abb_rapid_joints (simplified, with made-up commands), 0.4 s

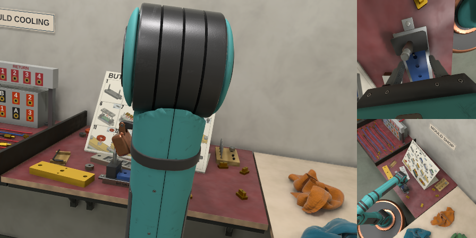R joints -33 -19 130 0 68 -77, 381 206 33, 0 0 -100, -94 -33 0, 64. Base. Camera -396 -253 444, 87 42 -24, 46 -88 11
MoveAbsJ [-32.8,-18.6,130.4,0.0,68.2,-76.7], v10, fine, tool0;
g_MoveTo 63.6;
Set_base [0.0,0.0,0.0];

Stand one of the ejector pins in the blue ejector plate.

MoveAbsJ [-32.7,-19.3,128.3,0.0,71.0,-77.0], v30, fine, tool0;
